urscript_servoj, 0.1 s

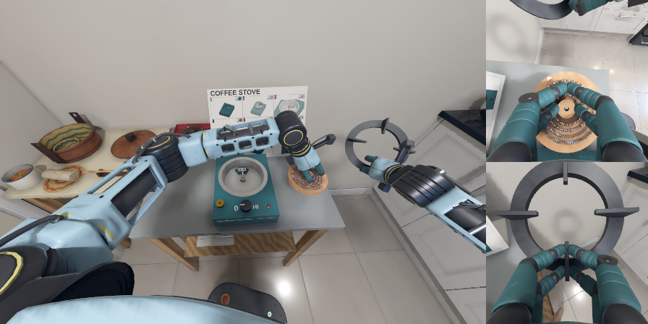R joints 41 69 -49 120 26 -62 155, 580 -321 148, 81 -13 -58, -16 -99 0, 0, tips 19 -8 131, 19 7 130, -19 8 130, -19 -7 130. L joints 74 11 -76 84 73 -65 91, 514 -127 137, 20 -52 -83, -93 -36 0, 0, tips 19 5 130, 19 -5 130, -19 -18 130, -19 18 130. Torso joints 711. Base. Head 14 48. Camera 132 17 559, 65 16 -74, 24 -97 0
servoj([0.7202, 1.2082, -0.8637, 2.0911, 0.4456, -1.0872, 2.7065]) # right
rq_move(255) # right
set_thumb([0.019, -0.008, 0.131]) # right
set_index([0.019, 0.007, 0.130]) # right
set_middle([-0.019, 0.008, 0.130]) # right
set_ring([-0.019, -0.007, 0.130]) # right
servoj([1.2937, 0.1949, -1.3179, 1.4688, 1.2690, -1.1387, 1.5852]) # left
rq_move(255) # left
set_thumb([0.019, 0.005, 0.130]) # left
set_index([0.019, -0.005, 0.130]) # left
set_middle([-0.019, -0.018, 0.130]) # left
set_ring([-0.019, 0.018, 0.130]) # left
set_torso([0.711])
set_base([0.000, 0.000, 0.0000])
set_head([0.2448, 0.8374])

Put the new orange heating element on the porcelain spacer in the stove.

servoj([0.7186, 1.2115, -0.8623, 2.0976, 0.4386, -1.0872, 2.7124]) # right
rq_move(254) # right
set_thumb([0.019, 0.022, 0.111]) # right
set_index([0.019, -0.036, 0.085]) # right
set_middle([-0.019, -0.035, 0.089]) # right
set_ring([-0.019, 0.036, 0.090]) # right
servoj([1.3355, 0.1950, -1.3022, 1.4754, 1.3033, -1.1710, 1.5937]) # left
set_thumb([0.019, -0.014, 0.118]) # left
set_index([0.019, 0.023, 0.110]) # left
set_middle([-0.019, 0.013, 0.113]) # left
set_ring([-0.019, -0.013, 0.113]) # left
set_base([0.000, 0.000, -0.0001])
